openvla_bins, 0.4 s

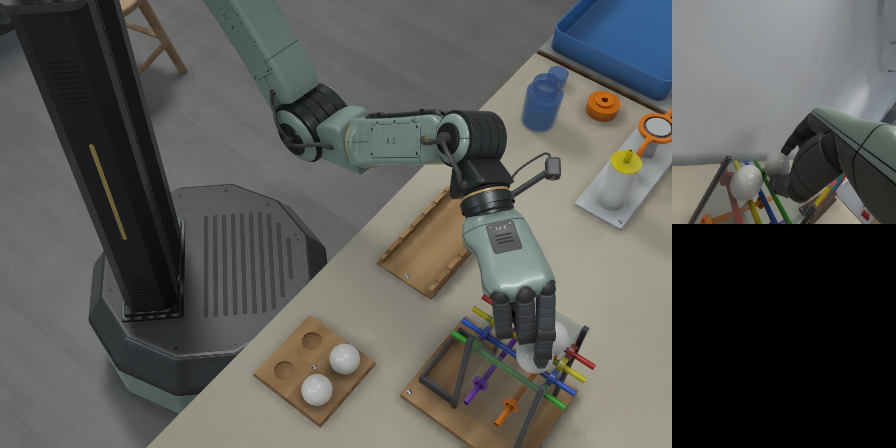R 241 144 1024, 19 90 40, 8 39 -92, 21, tips 19 29 148, 20 85 150, 8 53 80, -13 50 71. Base. Camera 1903, -1 -60 -80

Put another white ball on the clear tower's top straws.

128 138 142 128 129 127 13 128 128 128 128 128 128 128 128 128 128 128 128 128 128 128
